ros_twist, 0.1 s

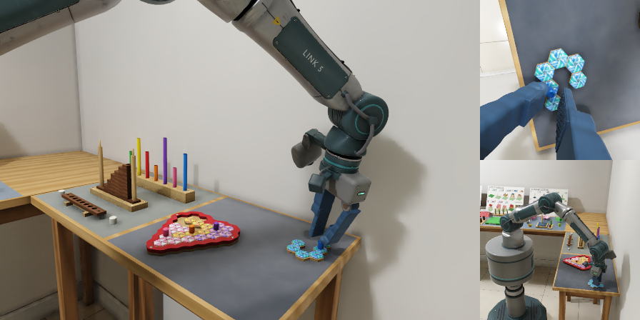R 554 -431 42, 14 18 -97, 59 78 23, 18. Camera -39 -505 307, 90 39 -21, 40 -91 5

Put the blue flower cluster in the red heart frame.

twist: {linear: {x: 0.002, y: -0.003, z: -0.040}, angular: {x: 0.00, y: 0.00, z: 0.00}}
gripper: {position: 0.018}
